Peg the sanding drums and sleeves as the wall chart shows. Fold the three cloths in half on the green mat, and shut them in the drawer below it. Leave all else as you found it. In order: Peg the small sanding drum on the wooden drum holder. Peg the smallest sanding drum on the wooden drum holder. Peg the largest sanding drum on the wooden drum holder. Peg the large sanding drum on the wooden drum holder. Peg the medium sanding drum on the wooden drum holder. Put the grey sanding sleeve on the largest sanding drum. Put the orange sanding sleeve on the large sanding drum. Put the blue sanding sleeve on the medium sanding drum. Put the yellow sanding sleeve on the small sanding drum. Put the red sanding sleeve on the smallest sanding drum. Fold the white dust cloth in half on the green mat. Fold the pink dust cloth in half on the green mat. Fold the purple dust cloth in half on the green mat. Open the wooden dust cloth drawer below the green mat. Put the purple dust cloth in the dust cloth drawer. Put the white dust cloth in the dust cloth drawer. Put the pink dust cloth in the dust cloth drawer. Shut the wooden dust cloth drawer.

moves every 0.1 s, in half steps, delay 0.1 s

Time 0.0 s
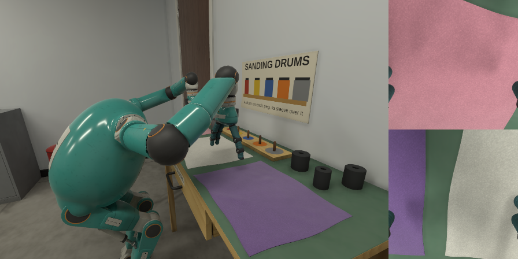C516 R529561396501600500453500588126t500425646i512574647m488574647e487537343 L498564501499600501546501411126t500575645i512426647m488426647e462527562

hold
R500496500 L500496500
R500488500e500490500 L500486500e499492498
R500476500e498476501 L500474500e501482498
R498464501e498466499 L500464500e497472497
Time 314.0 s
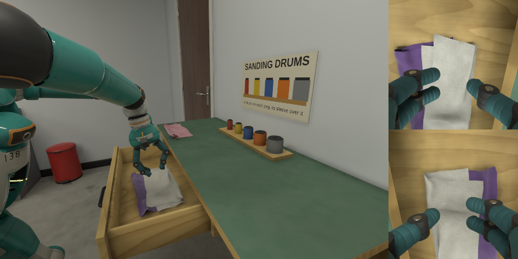C516 R469570380516598506407517467028t500477645i512522647m488522646e448490306 L449572434517598506593482533028t500523645i512478647m488478647e383513479

hold
hold
R502496501498500501500t500492500i500509500m500509500 L502496501t500508500i500492500m500491500
R507490502499500502500t500489500i500511500m500511500e499488511 L507490504499500502500t500511500i500489500m500489500
R512482505499500502500e498486509 L512482507499500504500
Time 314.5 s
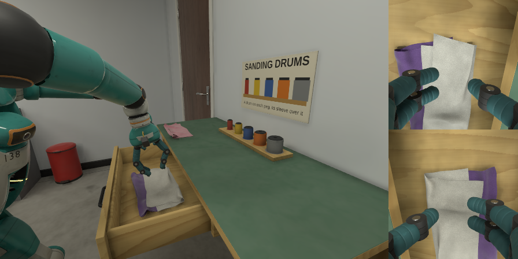C516 R469569380516599506407517466035t500473646i512526647m488526646e448490306 L450571434516598506593483533036t500527645i512474647m488474647e383512479

R519476507499500504500 L515476508499500504500
R527472509498500507500 L522472511498500507500i500498500
R535464513498500507500 L531466515498500507500
R541468516498500507500 L536470519498500507500
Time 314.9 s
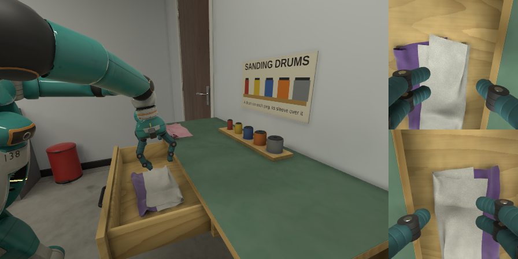C516 R474563382512599504407513466049t500466645i512533647m488533646e448488309 L454565436512599505593487534050t500534645i512467647m488467647e385509478

R546478517498500507500 L541476520498500507500
R550486518498500507500 L545484521498500509500
R550492518497500505500 L546490519500500508500
R543494515497500505500 L540494516500500506500
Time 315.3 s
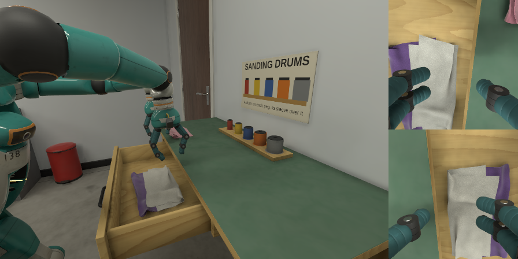C516 R484559385506600503406507466050t500466645i512533647m488533646e448489316 L463561440506600503594494534050t500534645i512467647m488467647e391506472

R532496512 L530496513
R523498508499500502500 L522496511501500502500
R516498504 L514498507
hold
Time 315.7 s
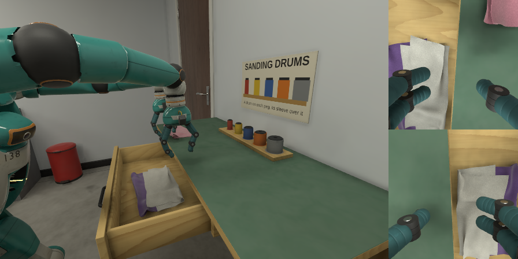C516 R490558387503600501406503466050t500466645i512533647m488533646e447491325 L469560443502600503594497534050t500534645i512467647m488467647e396504465

R502500501
L500500500
hold
hold
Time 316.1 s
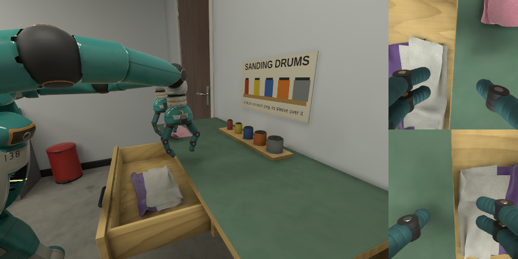C516 R491558388504600501406504466050t500466645i512533647m488533646e447492326 L469560443503600503594496534050t500534645i512467647m488467647e396504464

B500502500
B501505500
B502509500
B502513500
B502517500
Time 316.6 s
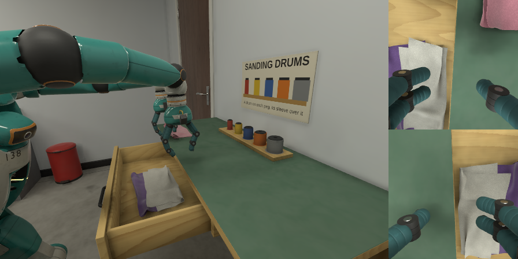C516 R491558389504600501406504466050t500466645i512533647m488533646e446492328 L469560445503600503594496534050t500534645i512467647m488467647e396504466

B503521500
B503524500
B504527499
B504529499
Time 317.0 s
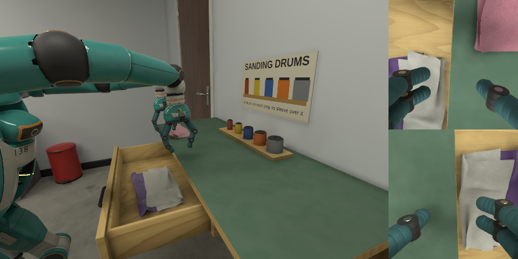C516 R489558398504600501406504466050t500466645i512533647m488533646e445491336 L467560454503600503594496534050t500534645i512467647m488467647e394504474

B504531500
B505533500
B505535500
B505537499
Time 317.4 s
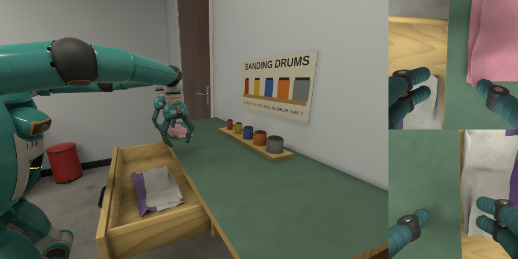C516 R486558411504600501406504466050t500466645i512533647m488533646e442492350 L464560467503600503594496534050t500534645i512467647m488467647e391504488

B505538499
B506538500
B506539500
B505538500
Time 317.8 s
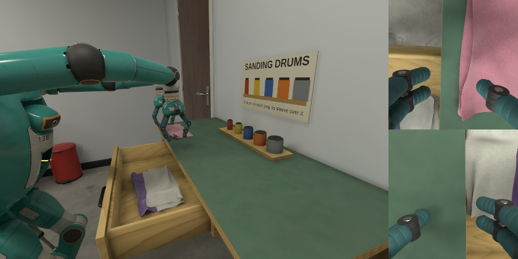C516 R482558427504600501406504466050t500466645i512533647m488533646e438492366 L461560483503600503594496534050t500534645i512467647m488467647e388504504

R500500500 B505538499
B505537500
B505535500
B505533500
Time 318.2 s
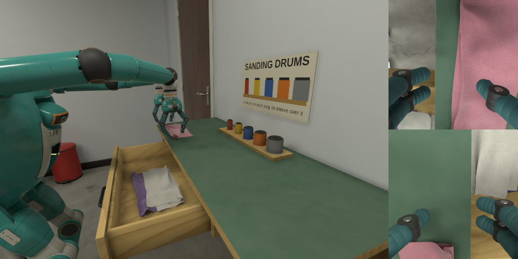C516 R479558443504600501406504466050t500466645i512533647m488533646e435491382 L458560499503600503594496534050t500534645i512467647m488467647e384504520

B504531499
B504529499
B504527500
B503524500
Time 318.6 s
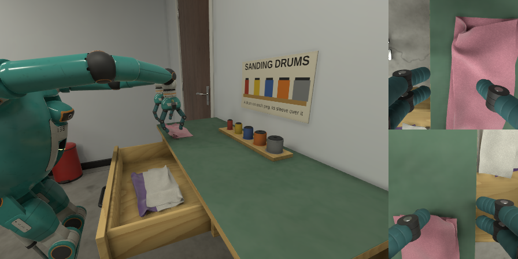C516 R476558457504600501406504467050t500466645i512533647m488533646e432492395 L455560513503600503594496533050t500534645i512467647m488467647e382504534

B503520500
B502516500
B502513500
B501510500
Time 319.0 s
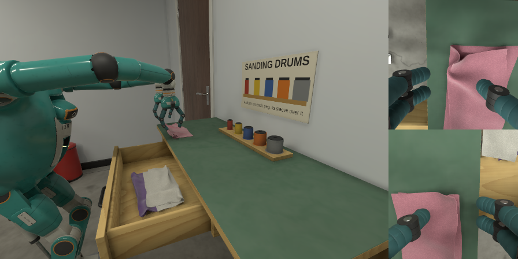C516 R474558466504600501406504466050t500466645i512533647m488533646e430491404 L453560522503600503594496533050t500534645i512467647m488467647e380504543

B501506500
hold
hold
R499506498 L501506498
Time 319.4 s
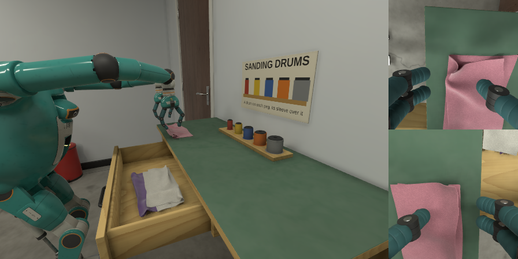C516 R474558469504600501406504466050t500466645i512533647m488533646e429491407 L452560525503600503594496533050t500534645i512467647m488467647e379504546

R498514501 L501514498
R499522502 L499522498501500502500
R499526502501500502500 L501526498
R499530502 L503530497499498502500
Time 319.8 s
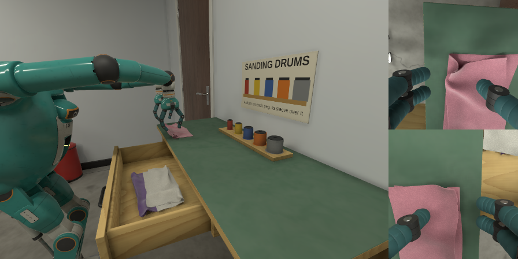C516 R473561469504600501406504466050t500466645i512533647m488533646e429493407 L453562524502600503594497533050t500534645i512467647m488467647e380505545

R499530502 L501530496
R501526502498500501500 L501526496
R499522502 L501522498
R498516501 L502516499
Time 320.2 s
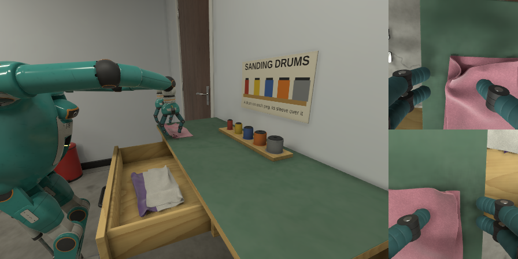C516 R473567469502600501406503466050t500466645i512533647m488533646e429496409 L453569523501600503594498534050t500534645i512467647m488467647e380508543

R500510500 L500512500
R500508500 L500508500
R498510501 L500508500
R500508500 L500508500
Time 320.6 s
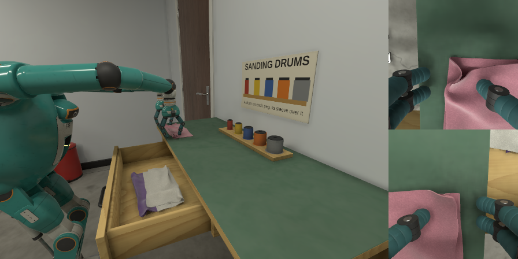C516 R473570469502600500406502466050t500466645i512533647m488533646e429498409 L453571523501600503594498534050t500534645i512467647m488467647e380510543

R500508500 L500510500
hold
hold
hold
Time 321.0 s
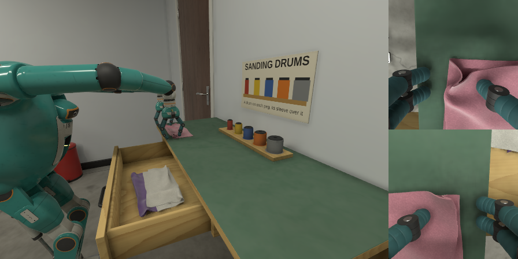C516 R473571469503600501406503466050t500466645i512533647m488533646e429499409 L453573523501600503594498534050t500534645i512467647m488467646e380511543

R504504501t500505500i500495500m500495500 L507504502t500495500i500505500m500505500
R507502502 L511502503
R509502502t500505500 L514502505t500495500i500505500m500505500
R509504504t500505500i500495500m500495500 L514504507t500495500i500505500m500505500
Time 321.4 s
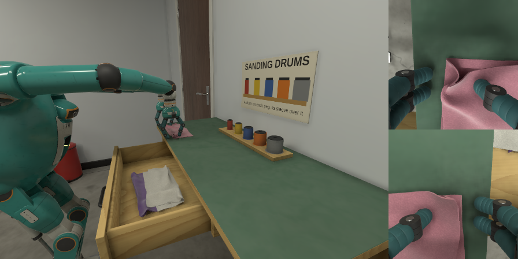C516 R474571470503600501406503467043t500469645i512530647m488529646e429499410 L454573523501600502594498534044t500530645i512471647m488468647e381510541

R507502502t500505500i500495500m500495500 L514504507t500495500i500505500m500505500
R507502502t500504500i500495500 L514504507t500495500i500505500
R509504504t500505500i500495500m500496500 L516504506t500495500i500505500
R509504504t500505500i500495500m500496500 L516504506t500495500i500505500
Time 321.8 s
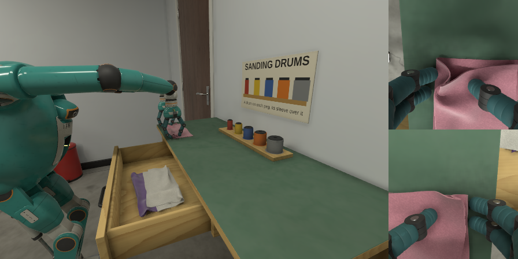C516 R475571470503600501406503466032t500475645i512525647m488524646e429500412 L457573524501600502594498534035t500524645i512476647m488468647e383510538

R507502502t500504500i500495500m500496500 L516504506t500496500i500505500
R507502502t500504500i500495500m500496500 L516504506t500496500i500505500m500506500
R509502504t500504500i500495500m500495500 L516504506t500496501i500505500m500501500
R509502504t500504501i500495500 L516504506t500496501i500506500
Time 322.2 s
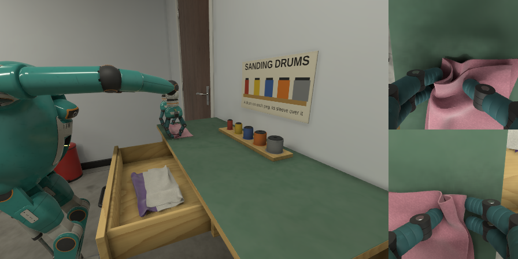C516 R477571471503600501406503466022t500481645i512519647m488520646e428500414 L460572525501600502594499534026t500518645i512481647m488469647e385509533

R509502504t500503501i500495500m500495500 L516504506t500496501i500506500
R509504504t500503501i500494500m500495500 L514504505t500495500i500506500m500501500
R509504504t500504500i500494499m500495500 L509504504t500495500i500506500
R507504502t500504500i500494499m500495500 Lt500495500i500506499
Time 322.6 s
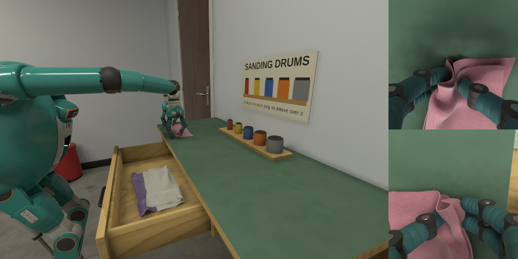C516 R478571471502600501406503466012t500486645i512515647m488516647e427501417 L462572526501600502594498534018t500512645i512487647m488467647e387508528

R505504503t500504501i500494500m500494500 Lt500495500i500508499m500501500
Rt500504501i500495500 Lt500495500i500503499
Rt500504500i500494500m500493499 Lt500495500
Rt500506499i500493499m500493499 L502506501500500500500t500494500
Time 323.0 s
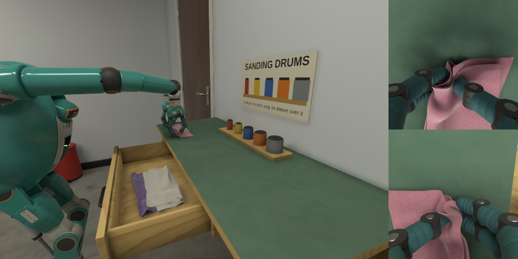C516 R479571472503600501406503467004t500490646i512511648m488512647e427501418 L462572526501600503594498534013t500507646i512487648m488468647e387508527

Rt500501499i500492499m500493499 Lt500498499i500505498m500502499
Ri500496498m500493499 Lt500494497i500509497m500506499
Rt500502499i500496498m500497499 Lt500490495i500512496m500509498
Rt500507498i500493497m500495498 Lt500489494i500514495m500509498
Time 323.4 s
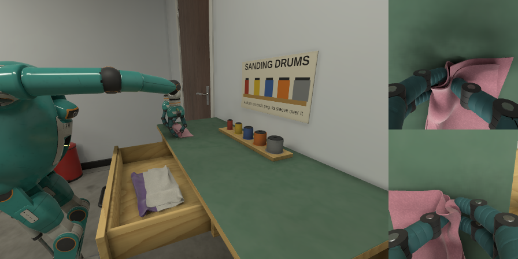C516 R479571472503600501406503467002t500489646i512509648m488509648e427501418 L462572526501600503594498534009t500505645i512487648m488471646e387508526

Rt500511496i500490496m500492496
Rt500513494i500488495m500490495
Lm500502500
hold
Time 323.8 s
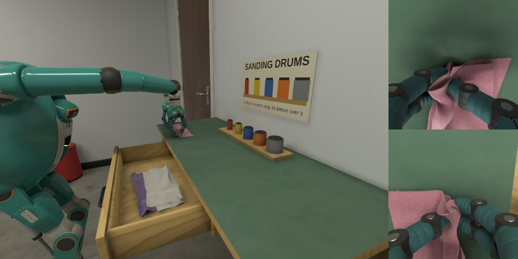C516 R479571472503600501406503467000t500491645i512508648m488508647e427501418 L462572526501600503594498534003t500502644i512487648m488478645e387508526

Rt500512495
R500504500t500516493i500485494m500488495 L502504501t500488494i500517494m500504499
R500500500t500517492i500485493 L501502502m500505499
R499498498i500485493m500487494 L500500500t500487493i500518493
R499498498 L501498502m500505499
R500496500 L501498502
L500498500i500518493
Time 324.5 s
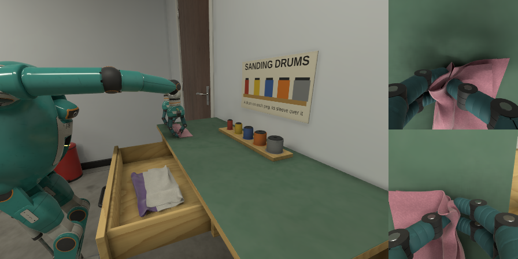C516 R479570472502600501406502467000t500491645i512508647m488507646e427501417 L462572526501600503594498534000t500501643i512487648m488480645e387508527

R500496500 L500496500
R500496500 L500494500
R500492500 L500492500i500518493
R500490500 L500490500t500487494
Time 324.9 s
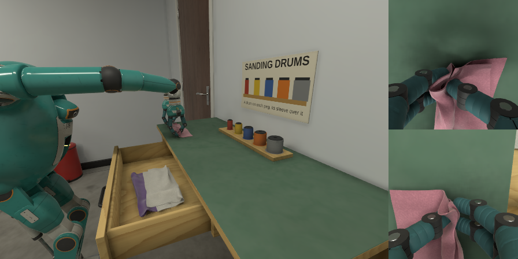C516 R479569472502600501406502467000t500491645i512508647m488507646e427500417 L463571526501600503594498534000t500501643i512488648m488481645e387508527

R500484500 L500486500
R500480500 L500480500m500504499
R500476500 L498476499t500487493i500520492m500505499
R498472499 L498472499
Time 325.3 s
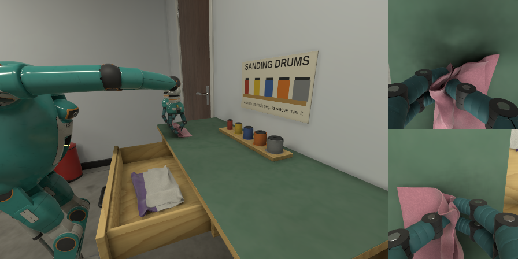C516 R479566472503600501406503466000t500491645i512508647m488507646e427499417 L463567526501600503594498534000t500499644i512487648m488481645e387506528

R498476499 L498476499
hold
L500500500
hold
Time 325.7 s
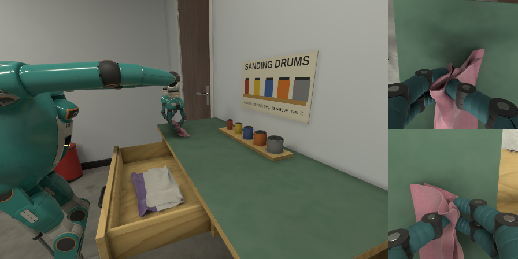C516 R479561472503600501406503467000t500491645i512508647m488507646e427496416 L462563526501600503594498534000t500499644i512487649m488481645e387503529

Lm500505498
R500500500
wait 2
L499502502
hold
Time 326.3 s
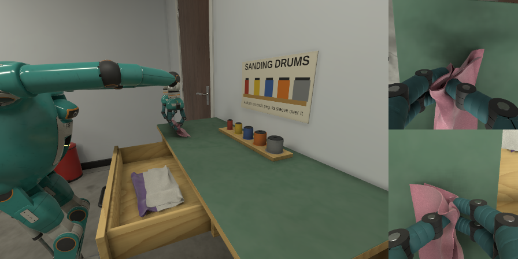C516 R479561472502600501406502466000t500491645i512508647m488507646e427496416 L462563526501600503594498534000t500499644i512487649m488481645e387503529

hold
L500500500
R500500500
R500494500 L499494498
R502486499 L498486499
